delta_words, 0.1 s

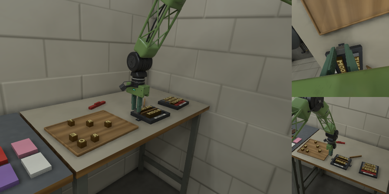R -21 339 824, 0 100 0, -74 0 67, 24. Base. Camera 395, 2 30 95, 100 -8 0

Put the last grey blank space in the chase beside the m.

R right 37 away 17 tipaway 0 close 12 B500500500
